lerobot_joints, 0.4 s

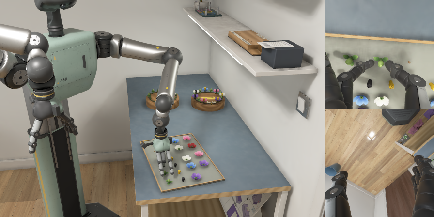R joints -15 135 26 124 -66 37 59, 421 -326 393, 0 0 -100, 0 100 0, 126, tips 0 -75 145, 23 74 147, 0 74 147, -23 74 147. L joints 82 34 -113 99 -64 -11 117, 478 174 30, 0 0 -100, -80 60 0, 20, tips 0 20 145, 23 -101 131, 0 -18 146, -23 -102 129. Torso joints 827. Base. Camera 1249 -820 944, -54 71 -45, 80 60 -1
{"right_j1.pos": -14.9, "right_j2.pos": 135.0, "right_j3.pos": 26.2, "right_j4.pos": 124.0, "right_j5.pos": -65.9, "right_j6.pos": 37.3, "right_j7.pos": 58.9, "right_grip.pos": 100, "right_thumb_x.pos": 0.0, "right_thumb_y.pos": -75.3, "right_thumb_z.pos": 145.1, "right_index_x.pos": 23.0, "right_index_y.pos": 73.6, "right_index_z.pos": 146.7, "right_middle_x.pos": 0.0, "right_middle_y.pos": 73.6, "right_middle_z.pos": 146.7, "right_ring_x.pos": -23.0, "right_ring_y.pos": 73.6, "right_ring_z.pos": 146.7, "left_j1.pos": 82.1, "left_j2.pos": 33.6, "left_j3.pos": -112.6, "left_j4.pos": 98.9, "left_j5.pos": -64.1, "left_j6.pos": -10.6, "left_j7.pos": 117.4, "left_grip.pos": 16, "left_thumb_x.pos": 0.0, "left_thumb_y.pos": 19.9, "left_thumb_z.pos": 144.7, "left_index_x.pos": 23.0, "left_index_y.pos": -100.7, "left_index_z.pos": 130.9, "left_middle_x.pos": 0.0, "left_middle_y.pos": -18.2, "left_middle_z.pos": 146.2, "left_ring_x.pos": -23.0, "left_ring_y.pos": -102.4, "left_ring_z.pos": 129.3, "t1.pos": 826.6, "forward.pos": 0.0, "left.pos": 0.0, "turn_left.pos": 0.0}

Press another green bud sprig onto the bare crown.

{"right_j1.pos": -14.9, "right_j2.pos": 135.0, "right_j3.pos": 26.2, "right_j4.pos": 124.0, "right_j5.pos": -65.9, "right_j6.pos": 37.2, "right_j7.pos": 58.9, "right_grip.pos": 100, "right_thumb_x.pos": 0.0, "right_thumb_y.pos": -75.3, "right_thumb_z.pos": 145.1, "right_index_x.pos": 23.0, "right_index_y.pos": 73.6, "right_index_z.pos": 146.8, "right_middle_x.pos": 0.0, "right_middle_y.pos": 73.6, "right_middle_z.pos": 146.8, "right_ring_x.pos": -23.0, "right_ring_y.pos": 73.6, "right_ring_z.pos": 146.8, "left_j1.pos": 81.9, "left_j2.pos": 33.7, "left_j3.pos": -112.7, "left_j4.pos": 98.8, "left_j5.pos": -63.8, "left_j6.pos": -10.8, "left_j7.pos": 117.2, "left_grip.pos": 11, "left_thumb_x.pos": 0.0, "left_thumb_y.pos": 16.4, "left_thumb_z.pos": 144.7, "left_index_x.pos": 23.0, "left_index_y.pos": -103.3, "left_index_z.pos": 128.5, "left_middle_x.pos": 0.0, "left_middle_y.pos": -14.7, "left_middle_z.pos": 146.2, "left_ring_x.pos": -23.0, "left_ring_y.pos": -102.5, "left_ring_z.pos": 129.2, "t1.pos": 826.6, "forward.pos": 0.0, "left.pos": 0.0, "turn_left.pos": 0.0}
